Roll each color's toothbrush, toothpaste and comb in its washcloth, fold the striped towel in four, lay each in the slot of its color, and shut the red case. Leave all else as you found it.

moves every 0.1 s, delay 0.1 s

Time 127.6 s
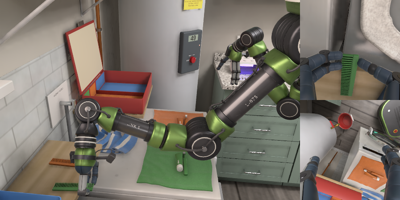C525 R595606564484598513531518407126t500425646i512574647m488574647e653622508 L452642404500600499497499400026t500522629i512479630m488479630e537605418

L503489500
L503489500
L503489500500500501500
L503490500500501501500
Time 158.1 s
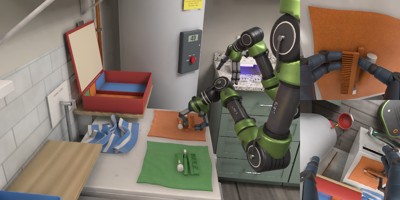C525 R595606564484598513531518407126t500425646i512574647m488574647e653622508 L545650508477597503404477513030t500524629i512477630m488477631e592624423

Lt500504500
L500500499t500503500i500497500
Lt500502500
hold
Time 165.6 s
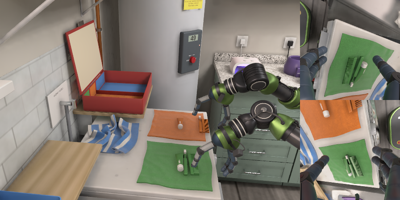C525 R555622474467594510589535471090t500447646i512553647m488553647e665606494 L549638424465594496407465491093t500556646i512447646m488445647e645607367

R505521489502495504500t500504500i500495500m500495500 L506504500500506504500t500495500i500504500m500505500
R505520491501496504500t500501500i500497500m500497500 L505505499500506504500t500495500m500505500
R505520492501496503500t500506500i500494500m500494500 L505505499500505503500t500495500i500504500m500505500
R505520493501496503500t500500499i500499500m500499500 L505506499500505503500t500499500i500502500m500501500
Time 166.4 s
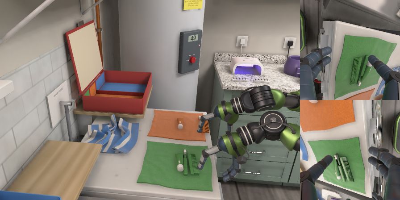C525 R558637468458590509588543480074t500455645i512546647m488546647e673604500 L552642423458591501409458503076t500547646i512455646m488453647e651605360

R504517495501497503500t500505500i500497500m500497500 L504508500500504504500t500497500i500503500m500502500
R504517495501497503500t500499500 L504510499501504504500t500493499i500507500m500506500
R504517496501497503500t500501500 L504511499501504504500t500497500i500502500m500504500
R503516496500497504500t500499500i500498500m500498500 L503511499501503503500t500496500i500503500m500503500
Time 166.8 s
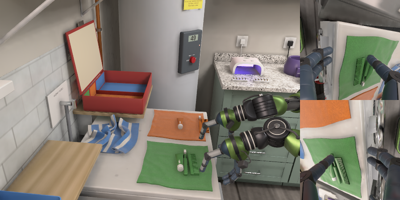C525 R559643466454588509587547484068t500458645i512543647m488543647e674603503 L553645423454589503412454507066t500541645i512460646m488457647e654604357

R503516497500498504500t500501500i500498500m500498500 L504511499500503503500t500501500i500499500m500502500
R503516497500498503500t500504500i500498500m500498500 L504512500500503503500
R503515497500498503500t500502500 L504513500500503504500t500501500i500500501m500502500
R503515498501498503500t500503500i500498500m500498500 L503513500i500501500
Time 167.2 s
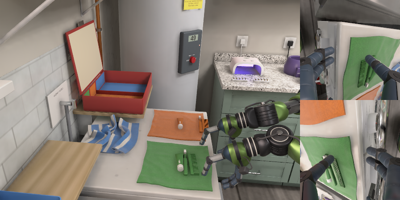C525 R560649465450586508585550487065t500460645i512541647m488541647e675602504 L554649423451587506414450510065t500541645i512460646m488459647e655603355

R503514499501498503500t500499500 L503513499501502503500t500499500i500501500
R502510500t500499500 L502509499
hold
L501501500500500501500
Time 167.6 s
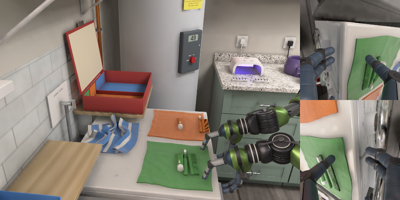C525 R560653465448585507584553489063t500460645i512540647m488540647e676602505 L555653423448585507416447511063t500541645i512461647m488460647e656602354

hold
hold
hold
L500499500
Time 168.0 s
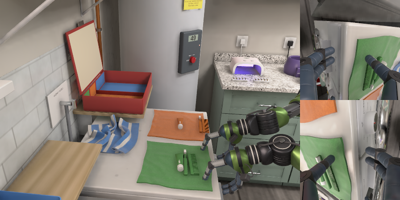C525 R560653465448585507584553489063t500459645i512540647m488540647e676602505 L555653423447585507416447511063t500541645i512461647m488460647e656602354

hold
R499499500
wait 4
R501501500 L501501500
R501502500
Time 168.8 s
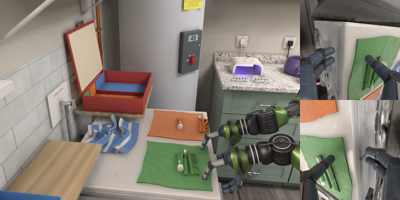C525 R560653465448585507584553489063t500459645i512540647m488540647e676602505 L555653423447585507416447511063t500541645i512461647m488460647e656602354

L500502500
R501502500 L500502500
R501502500 L500503500
R501503500 L501503500
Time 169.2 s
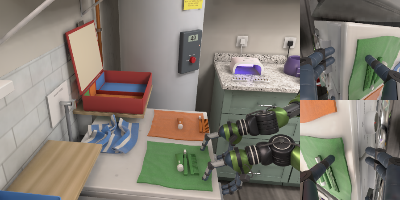C525 R560654465448585507584553489063t500459645i512540647m488540647e676602505 L554654423447585507416447511063t500541645i512461647m488460647e656602354

R500503500 L501503500
R500503500 L501502500
R500503500 L500502500
R501503500 L500502500
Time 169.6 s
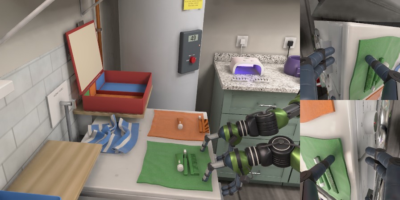C525 R560655465448585507584553489063t500459645i512540647m488540647e676602505 L555655423447585507416447511063t500541645i512461647m488460647e656602354

L500502500
R501502500 L501502500
R501502500 L501502500
R501503500 L501503500
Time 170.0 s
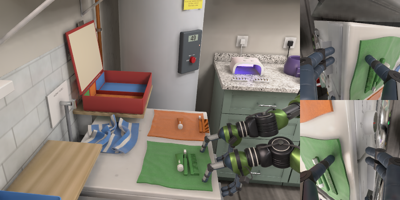C525 R560656465448585507584553489064t500459645i512540647m488540647e676602505 L555656423447585507416447511063t500541645i512461647m488460647e656602354

R501503500 L500503500
R501503500t500501500 L500503500
R500499500 L500499500
Rt500502500
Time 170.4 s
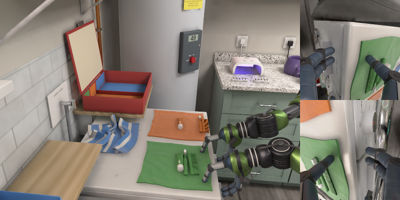C525 R560656465447585507584553489065t500458645i512540647m488540647e676602505 L555656423447584507416446511064t500541645i512461647m488460647e656602354

Rt500503501
R500500500
Lt500499501
Rt500502500
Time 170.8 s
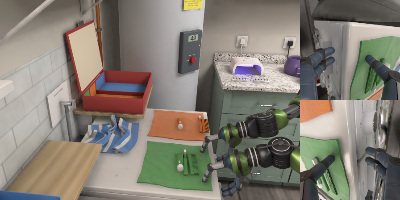C525 R560656465447585507584553489064t500459646i512540647m488540647e676602505 L555656423447585507416447511064t500541645i512461647m488460647e656602354

L500501500
R500501500 L500502500t500499500
R501502500 L501503499
R502502500 L502503499
R504501499 L504502499
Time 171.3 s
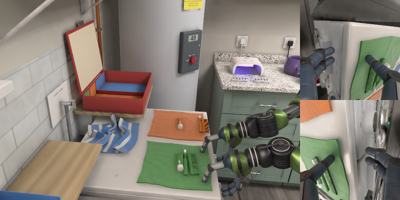C525 R560656465447585507584553489064t500459646i512540647m488540647e676602505 L555656423447584507416446511064t500541646i512461647m488460647e656602354

R505501499500500500500t500503499 L506502499t500498500
R507501499 L507502499t500497500
R508501499 L508501499t500496500
R508501499t500503500 L508501499
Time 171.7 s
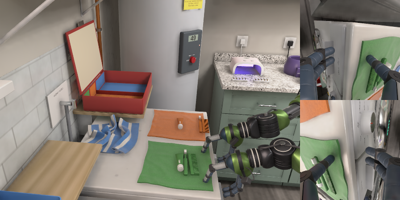C525 R562656465447585507584553489064t500459645i512540647m488540647e676602506 L556656423447584507416446511066t500543646i512461647m488460647e656602353

R507500499 L508501498t500495499
R507500499 L508501498t500495499
R508501499t500504500 L508501499t500495499
R508501499t500503500 L508501499
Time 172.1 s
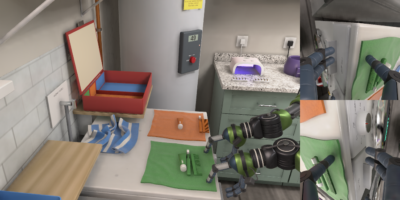C525 R564656464447584507584554489063t500459645i512540647m488540647e677601508 L559656422447584507416446511064t500541645i512461647m488460647e656601351

R508501499 L508501499t500496500
R507501499 L508502499
R507501499 L508502499
R507501499 L508502498
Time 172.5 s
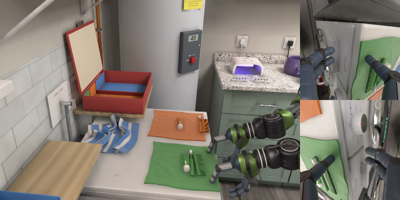C525 R567656464447584507584554489063t500459645i512540647m488540647e677601510 L561656422447584507416446511063t500540645i512461647m488460647e656601349

R508501499 L508501498t500496501
R507501499 L507501498
hold
hold
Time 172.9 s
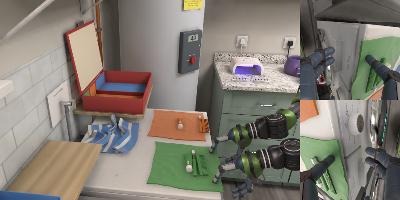C525 R569656464447584507584554489064t500459645i512540647m488540647e678600512 L564656422447584507416446511064t500541646i512461647m488460647e656600347

L501502500
Rt500503501
hold
R500500500t500503500i500499500m500499500 L500501500t500498500i500501500m500501500
R499499500t500506499i500496500m500496500 L499500500t500494499i500504500m500504500
R499497500499501500500t500505500i500495500m500495500 L498498500t500500499i500505500m500505500
R498497500t500505500 L498498500500500500500t500495499
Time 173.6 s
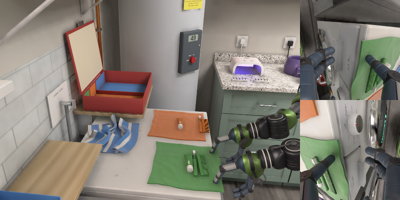C525 R569656464447584507584554489060t500461645i512538647m488538647e678600512 L564656422447584507416446511061t500540646i512462647m488462647e656600347

R498497500500500501500t500502500i500498500m500498500 L498497500500500501500t500498500i500502500m500502500
R497497500500500502500t500503500i500498500m500498500 L497497501500500502500t500495500i500503500m500504500
Rt500508499i500494499m500494499 Lt500495500i500505500m500505500
R498498500500500502500t500505500i500495500m500495500 L498498501500500502500t500495500m500505500
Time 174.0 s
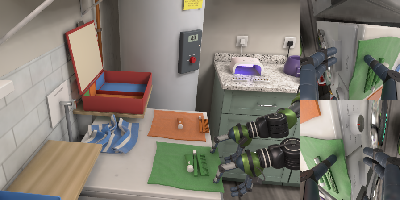C525 R568655464446584507583555488053t500465646i512535647m488535647e678600512 L563655422446584507417445511053t500537645i512466647m488466647e656600347

R498498500i500497500m500497500 L498498500t500495500i500505500m500505500
R498498501500500502500t500501500 L498498500501500502500t500495500i500504500m500504500
R498498501500500502500t500505500i500495500m500495500 L498498500501500502500t500495500i500505500m500505500
R498499501500500502500 L498499500t500495500i500504500
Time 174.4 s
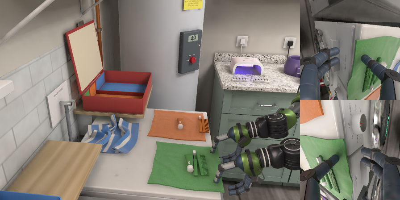C525 R568654464444583507582556488044t500469645i512530646m488530646e678600512 L562654422444583508418444511042t500531645i512472647m488472647e656600347

R498498500501500502500t500505500i500495500m500495500 L498498500500500502500t500495500i500505500m500505500
R498498500501500502500t500504500i500495500m500495500 L498498500500500502500t500495500
R498498500i500498500m500498500 L498498501500500502500t500495500i500505500m500505500
R498499500500500502500 L498499501500500502500t500498500i500501500m500501500
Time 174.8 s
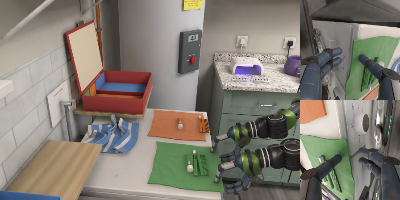C525 R567653464442581508580558489032t500475645i512524646m488524646e678600512 L561654422442581508419442511031t500525645i512477647m488477647e656600347

R498498500t500505500i500495500m500495500 L498498501t500496499i500504499m500504499
R498498500500500502500 L498498500500500502500t500499500i500502500m500502500
R498498500500500502500t500505500 Lt500496500i500505500m500505500
R498498500500500502500t500505500i500495500m500495500 L498499500501500502500m500505500
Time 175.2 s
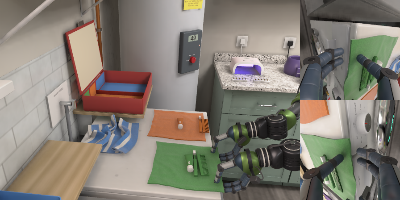C525 R566653464441580508579560489023t500480645i512520646m488520646e678600512 L560653422441580508421440511025t500522645i512480646m488480647e656600348

R498498501500500502500t500505500i500495500m500495500 L498498500t500496500i500505500m500505500
Rt500504500 L498498500500500502500t500496500i500505500m500505500
R499498501500500502500t500505500i500495500m500495500 L498498500500500502500t500496500i500505500m500505500
R499498500i500495500m500495500 L499498500500500502500t500496500i500505500m500504500
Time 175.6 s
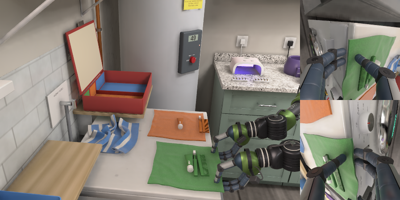C525 R565652464439579508578562489013t500485645i512515646m488515646e678600511 L559652422439579508422439511015t500517645i512486647m488486647e656600348

R498498500501500502500t500505500i500495500m500495500 L498498500500500502500t500496500i500505500m500505500
R498498500501500502500t500505500i500495500m500495500 L499498500500500502500t500496500i500505500m500505500
Rt500505500i500495500m500495500 L499498500t500496500i500505500m500505500
R499499500500500501500t500505500i500495500m500495500 Lt500496500i500505500m500505500
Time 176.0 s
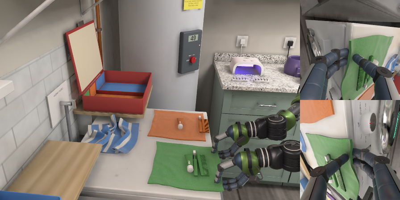C525 R564652464437577509577563489002t500490646i512509647m488510647e677600511 L559652423437577508423437511004t500513645i512491647m488491647e656600348

Rt500506500i500495500m500495500 Lt500496501i500501500m500501500
Rt500507500i500494500m500494500 Lt500495500
Rt500502499i500493499m500493499 Lt500494500
Rt500506497i500495498m500495498 L499500500t500493499i500501499
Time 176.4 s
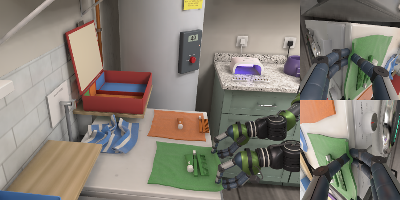C525 R564651464437577508576564489000t500491648i512507648m488507648e677600511 L559651423437577508423437511000t500508647i512490648m488491648e656600348

Rt500512495i500491496m500492496 Lt500493499
R500500500 Lt500493496i500508497m500507497
Lt500493496m500508497
Li500509497
hold
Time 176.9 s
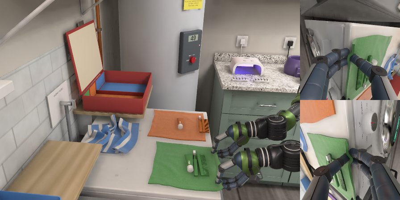C525 R564651464437577508576564489000t500492647i512507648m488507648e677600511 L559652423437577508423437511000t500507646i512491647m488492647e656600348

R500499500 L500499500
R500496500500500498500 L499496500500500499500
R499493500500500496500 L499493500500500497500
R498491501500500495500t500512495m500492497 L498491500500500495500
R497490501499500494500t500513494i500490496m500491496 L497490500499500494500
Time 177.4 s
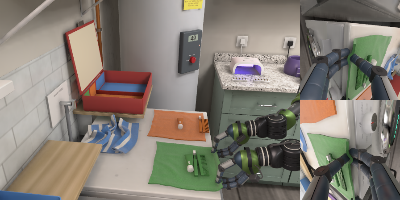C525 R564650464439579509578562489000t500492647i512507648m488507648e678600511 L558650422439579508422438511000t500507646i512491647m488492647e657600348

R497491501499500493500m500490496 L496490501499500493500
R497490501499500492500t500514493i500489495 L496490501499500492500t500492496m500508497
R496490500499500491500t500515493i500488495m500489495 L496489501499500491500t500491496i500508497
R494488500499500490500t500516493m500488495 L494488500499500490500t500490496i500509497m500509497
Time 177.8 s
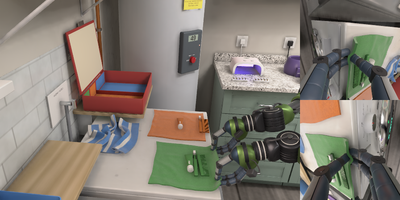C525 R563647465446584508583555489000t500493647i512507648m488507648e678601508 L557647423446584507417445511000t500507646i512492647m488492647e657601351

R492488501499500489500t500516492i500487494 L493488501498500489500t500489495i500509496m500509496
R491488501498500488500t500517492i500486494m500487494 L491488501498500488500t500488495i500510496m500510496
R490488501498500487500t500518491m500486494 L490488502498500487500t500487494i500511495
R489488501498500486500i500485493m500486493 L489489501498500486500m500511495
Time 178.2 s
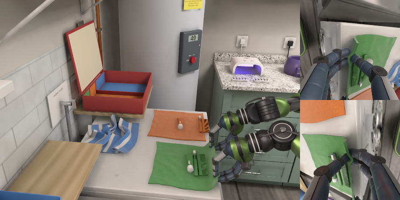C525 R560643465458590506590543487000t500493647i512507648m488507648e674603501 L555643423458590506410457512000t500507646i512492647m488492647e655604358

R488489502498500486500t500519490i500484493m500485493 L489489502498500486500t500486493i500512495m500512495
R488490502498500486500t500520490 L488490502498500486500t500485493
R489492502498500486500t500520489i500483492m500484492 L489492502498500487500t500485492i500513494m500513494
R489493501498500487500 L489493501498500487500t500484492i500514494m500514494
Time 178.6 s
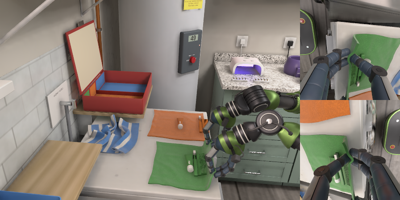C525 R557640466474596504595527487000t500493647i512507648m488506648e665606494 L551640424474596503404473513000t500507646i512492647m488493647e648606368

R489494501499500487500 L489494501498500487500t500483491i500515493
R488494501499500487500 L488494501499500487500m500514493
R488494502498500487500 L488494501499500487500
R488495502498500487500 L487495501498500487500
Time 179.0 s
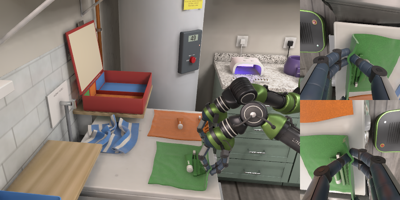C525 R553638466490599502598511486000t500494647i512507648m488506648e653608489 L547638424489599502401489513000t500506645i512492647m488493647e638608376

R488496502498500487500 L487495502498500487500
R487496502499500487500 L487496502498500487500
R487497502498500487500 L487497502498500487500
R488497502499500489500 L489497501498500489500
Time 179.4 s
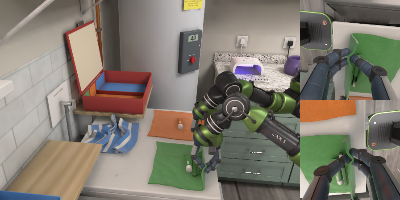C525 R548637467505600499599495486000t500494646i512507648m488506648e640607485 L543637425505600500401505513000t500506645i512492647m488493647e627607383

R493498501499500493500 L493498501499500493500
hold
L501499500
hold
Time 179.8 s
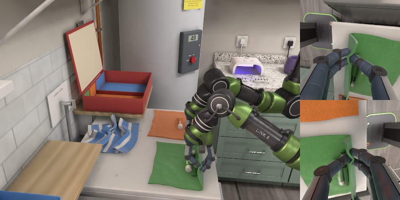C525 R546636467514599498598486486000t500494646i512507648m488506648e635607484 L540636425514599498402514513000t500506645i512492647m488493647e622607385

hold
hold
hold
R500500500 L500500500
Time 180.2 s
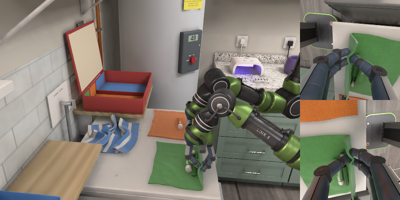C525 R546636467514599498598486486000t500494646i512507648m488506648e635607484 L540636425514599498402514513000t500506645i512492647m488493647e622607385

R501501500 L500500500
hold
L501500500
hold
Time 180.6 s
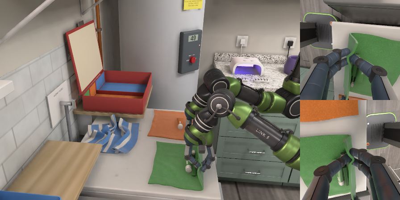C525 R546637467514599498598486486000t500494646i512507648m488506648e635607484 L540637425514599498402514513000t500506645i512492647m488493647e622607385

hold
hold
hold
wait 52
R496499500499500496500 L496500500499500496500
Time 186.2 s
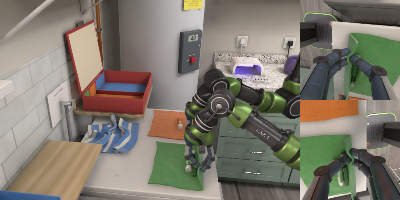C525 R546637467514599498598486486000t500494646i512507648m488506648e635607484 L540637425513599498402514513000t500506645i512492647m488493647e622607385

R492500501499500492500 L492500501499500491500
R488501502499500489500 L488501501498501488500
R487502502499500488500 L487502501498501488500
R488502502498500488500 L488503501498500489500
